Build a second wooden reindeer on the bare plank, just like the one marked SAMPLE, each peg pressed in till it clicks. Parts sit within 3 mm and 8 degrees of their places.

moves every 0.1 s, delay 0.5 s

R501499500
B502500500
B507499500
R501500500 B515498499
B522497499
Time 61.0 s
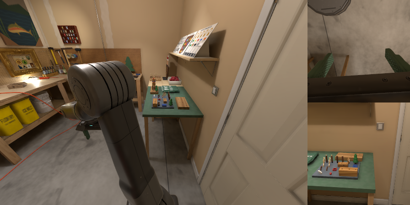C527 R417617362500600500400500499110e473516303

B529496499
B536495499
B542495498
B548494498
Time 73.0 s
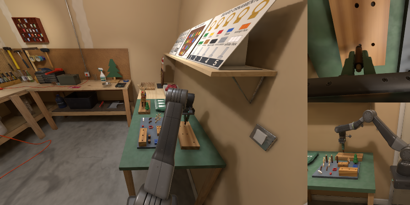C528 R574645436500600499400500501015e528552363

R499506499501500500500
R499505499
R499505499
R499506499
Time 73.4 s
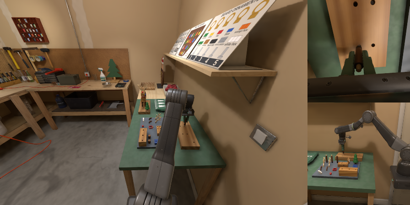C528 R573649437500600499400500502015e528554365

R499508499
R499510499
hold
hold
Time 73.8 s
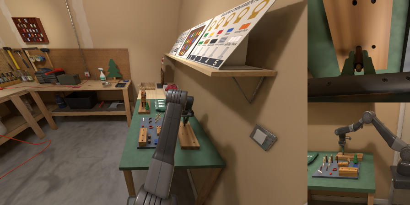C528 R573652437500600500400500502015e528555365

R499504499
R499499499500500500510
R499498499500500500509
hold
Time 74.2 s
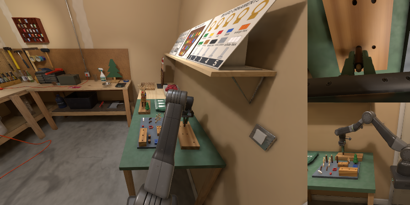C527 R573652438500600500400500502015e529555366

hold
hold
hold
hold
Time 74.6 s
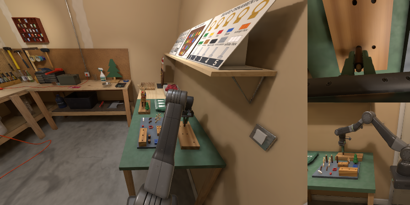C528 R573652437500600500400500502015e528555366

hold
R499493499
R499484499
R499470499
R498459499
R492452500
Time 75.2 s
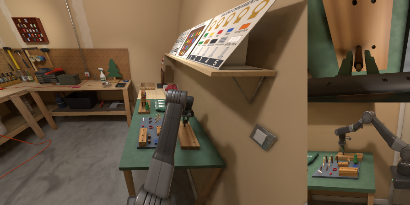C528 R573652437500600500400500502024e528555365

R483451501
R469460502500499500500
R456473503500499500510
R449489505500499500500
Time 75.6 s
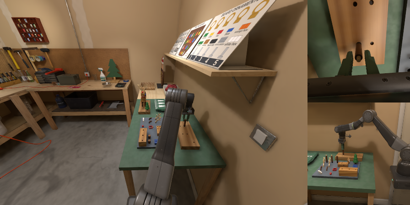C528 R573643437500600500400500502024e527552363

R447501505
R447511504500499500500
R450517504500498500500
R459524503
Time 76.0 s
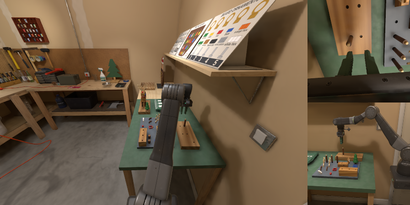C528 R563624438500600500400500501024e522545359

R470529502
R483525500
R493517499
R499508499
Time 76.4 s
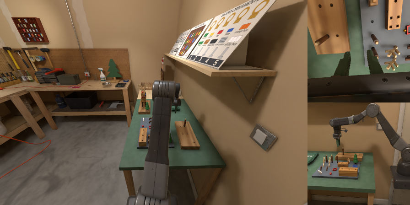C528 R540626441501600500400501500034e511541357

hold
hold
hold
hold
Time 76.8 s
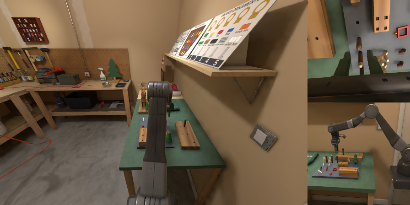C528 R530637442501600500400501499034e505542360

R500504499
R500510500500499501500
R499519500
R499526499
R500530499
R500528499
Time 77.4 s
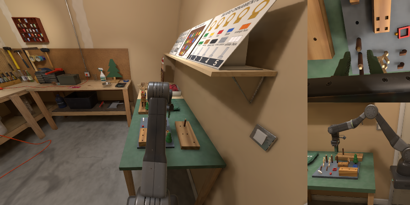C528 R530639442500600500400500499034e505543361

R500521499
R500513499
R500505499
hold
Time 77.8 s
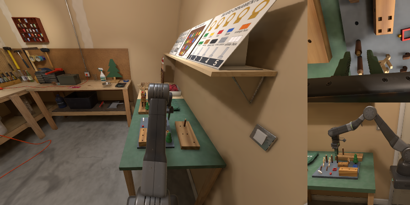C528 R529647442499600500400499498034e505546363

hold
R499499499500500500466
hold
hold
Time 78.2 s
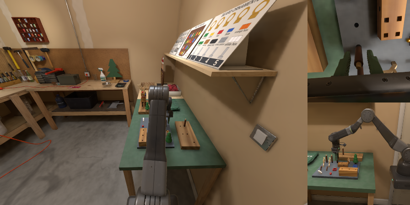C528 R530657442499600500400499498034e506550367

hold
hold
hold
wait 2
R500495499
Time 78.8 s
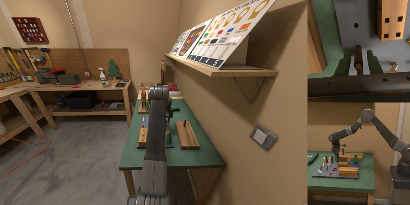C528 R529657442499600500400499498029e506550367

R501489499
R506481498
R514476498
R528477496500501500500
R540483494500502500500
R546489493500502499500
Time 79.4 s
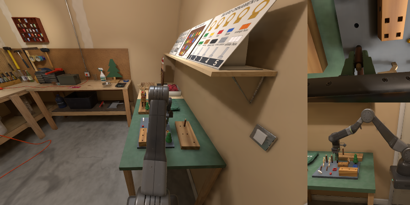C528 R530656442499600500400499498015e506549366

R547493492500502499500
R543495493
R536498494500501500500
R524501496
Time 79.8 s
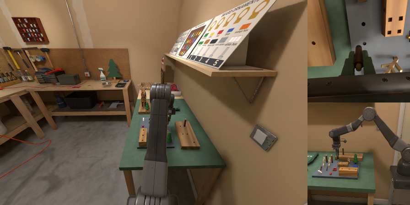C528 R539647441499600500400499499015e512547363

R513502498
R505501499
R501500498
hold
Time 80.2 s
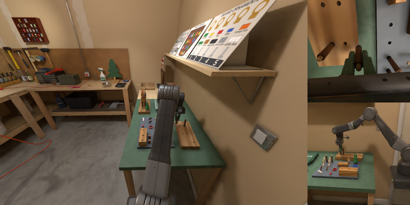C528 R556644438500600500400500501015e519548362

hold
R499502500
R499505500
R499508499500501499500
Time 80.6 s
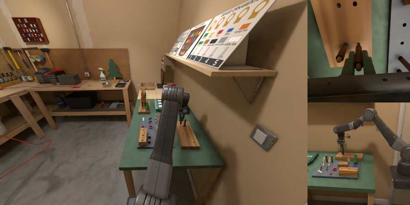C528 R563645438500600500400500502015e523550363

R499509499
R499508499
R499506499
R499505499
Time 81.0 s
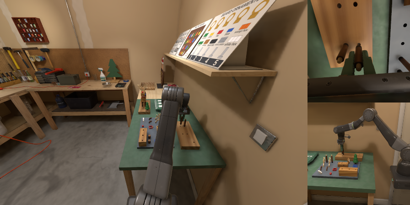C528 R564645437500600500400500502015e523550363

R499506499
R499506499
R499506499
R499508499
